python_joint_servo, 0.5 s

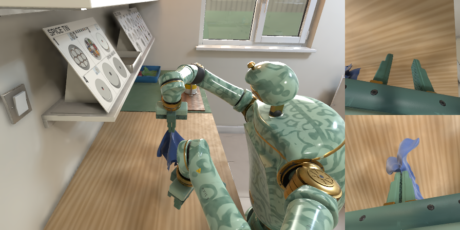R joints 134 14 -90 89 -126 145 108, 503 -71 227, 0 -26 -97, -100 0 0, 2. L joints 117 59 -79 127 137 -106 71, 459 192 143, 10 -22 -97, 55 83 -13, 37. Torso joints 151. Base. Camera 480 656 676, 3 -88 -47, -100 -4 2
right.servo_j([2.347, 0.243, -1.563, 1.555, -2.202, 2.533, 1.883])
right.gripper.move(0.002)
left.servo_j([2.050, 1.023, -1.387, 2.221, 2.395, -1.848, 1.243])
left.gripper.move(0.037)
torso.move(0.151)
base.move(0.000, 0.000, 0.000)

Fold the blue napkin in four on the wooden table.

left.servo_j([1.924, 1.010, -1.262, 2.177, 2.392, -1.752, 0.853])
left.gripper.move(0.043)
